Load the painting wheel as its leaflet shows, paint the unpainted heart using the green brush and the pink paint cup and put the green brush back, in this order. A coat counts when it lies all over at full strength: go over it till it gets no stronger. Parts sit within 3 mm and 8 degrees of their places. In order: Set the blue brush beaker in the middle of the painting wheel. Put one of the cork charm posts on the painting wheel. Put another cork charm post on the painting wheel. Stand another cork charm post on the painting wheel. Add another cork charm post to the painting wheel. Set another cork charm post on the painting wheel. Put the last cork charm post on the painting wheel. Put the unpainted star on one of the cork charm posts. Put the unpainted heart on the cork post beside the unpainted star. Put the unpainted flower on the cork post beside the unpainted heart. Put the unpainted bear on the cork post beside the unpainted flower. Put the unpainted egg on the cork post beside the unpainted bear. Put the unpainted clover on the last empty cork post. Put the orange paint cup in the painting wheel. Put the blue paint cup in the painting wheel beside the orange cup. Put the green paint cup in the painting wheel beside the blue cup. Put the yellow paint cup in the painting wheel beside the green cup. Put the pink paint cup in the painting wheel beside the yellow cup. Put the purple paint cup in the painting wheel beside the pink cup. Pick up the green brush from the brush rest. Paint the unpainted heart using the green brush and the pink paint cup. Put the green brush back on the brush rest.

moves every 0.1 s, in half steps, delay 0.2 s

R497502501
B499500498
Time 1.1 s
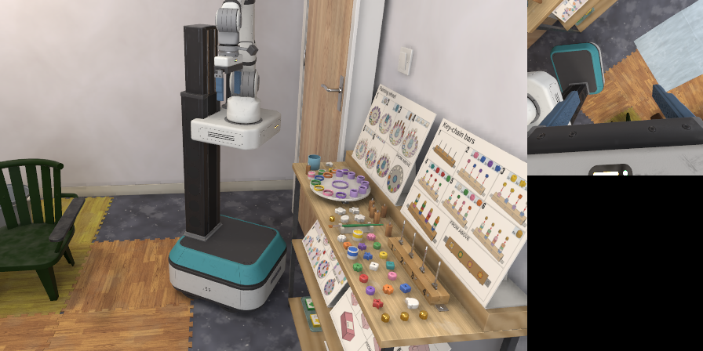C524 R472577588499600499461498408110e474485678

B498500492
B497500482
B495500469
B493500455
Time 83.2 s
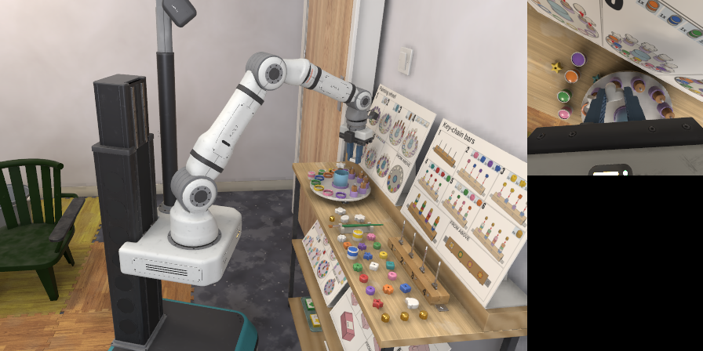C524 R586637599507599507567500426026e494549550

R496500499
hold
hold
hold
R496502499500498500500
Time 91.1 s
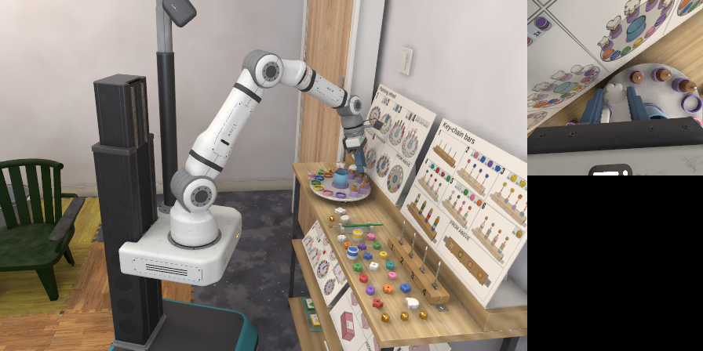C524 R592641590529595488461500408034e492548551

hold
R498504498
hold
hold
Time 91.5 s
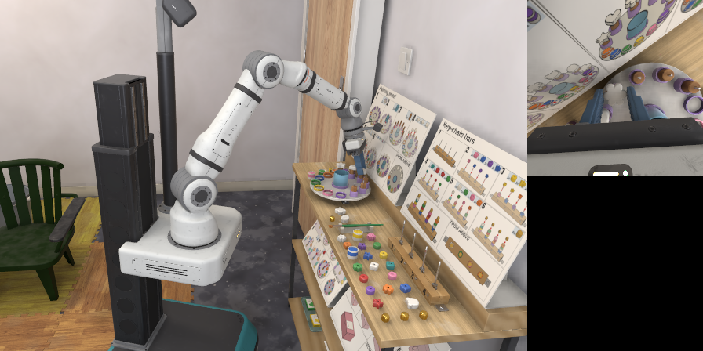C524 R592642590529595488461500408034e492548551

R496500497500500500510
R496500497500500500509
hold
hold
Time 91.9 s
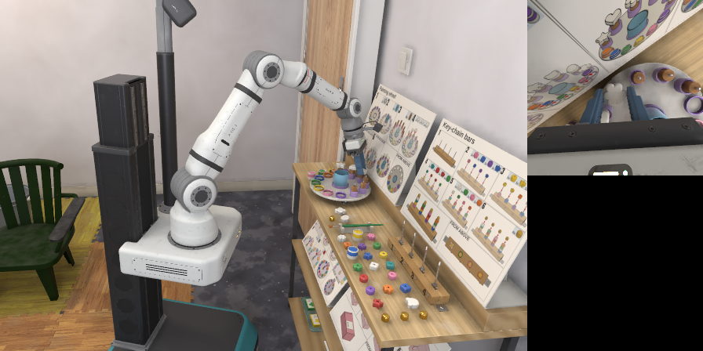C524 R592643590529595488461500408034e493548551

R496496499
R496480497
R498462491500504500491
R498452461506520499500
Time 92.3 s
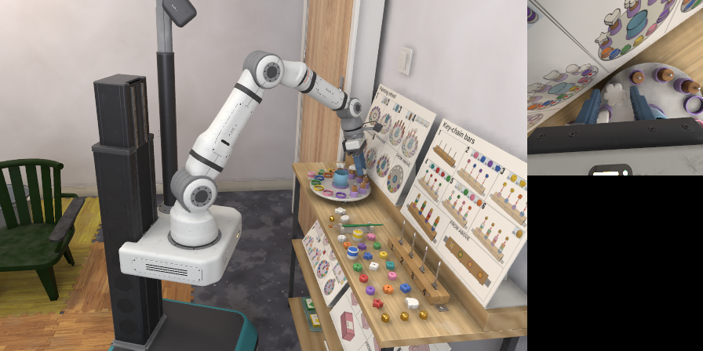C524 R591642590529595488461500408043e492548551

R495454425512536500500
R494470391518552502500
R494488370520564502500
R496500360520570502500
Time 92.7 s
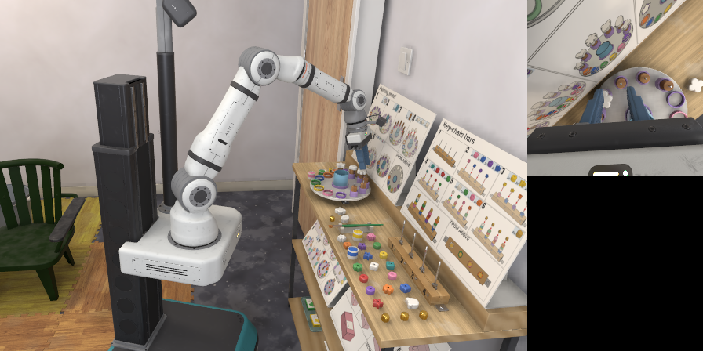C524 R591633580527596489446505416034e489545546

R494500358518572504500
R494500360516572503500
R494500360515570505500
R494500360513570505500
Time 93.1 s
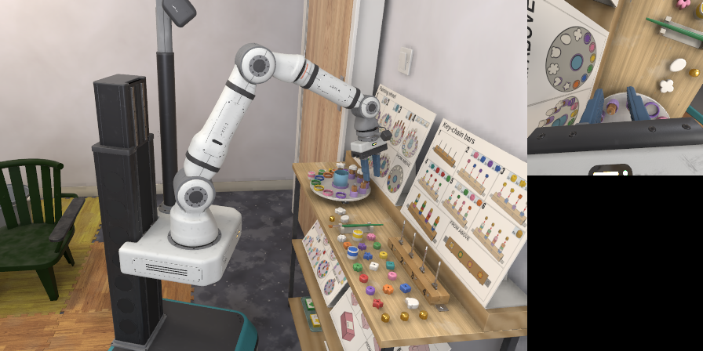C524 R591633552519598491413513453034e487542535

R496500360513572505500
R496502360511572504500
R494500358511570504500
R494500358509570506500
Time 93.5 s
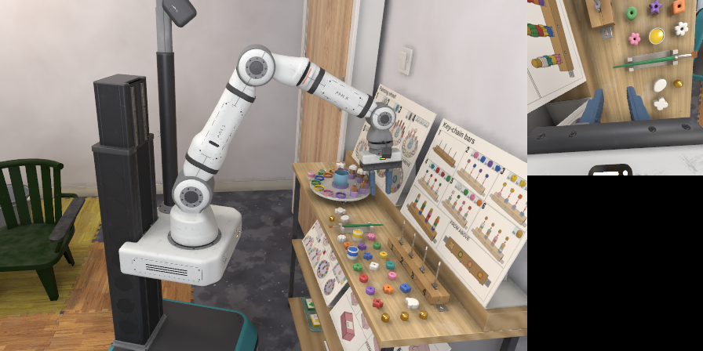C524 R590633524512599493401512503034e488542525

R494500360507572507500
R496502360505572507500
R496502360505572507500
R494502358505572507500
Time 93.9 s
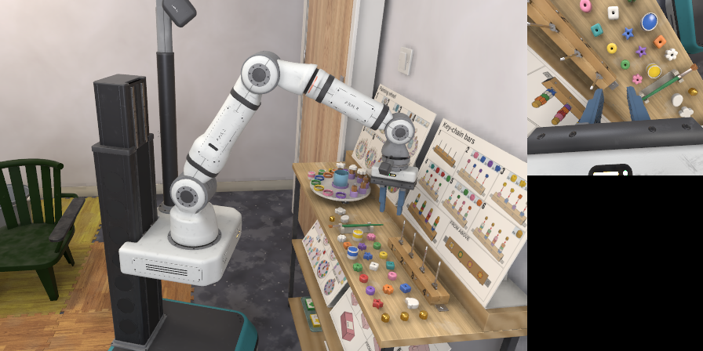C524 R590633495505600495415506552034e492544515

R494506360502570509500
R495524364500568508500
R495546373498566508500
R496570381498562508500
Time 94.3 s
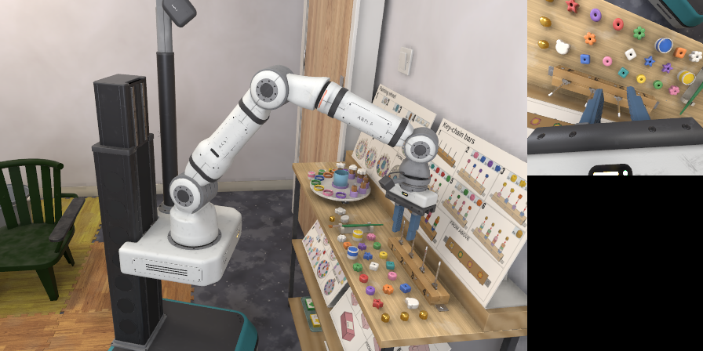C524 R589633466497600498452501587034e499551502

R495580393498554508500
R494574417499540506500
R495556444497528504500
R497528473498514502500
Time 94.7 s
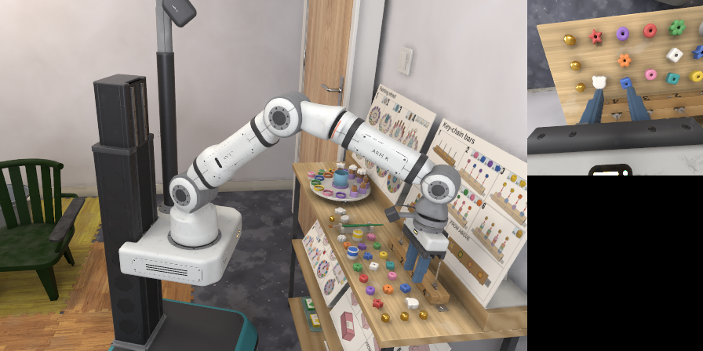C524 R589647443491600500492499600034e509564488

hold
hold
hold
R496502499
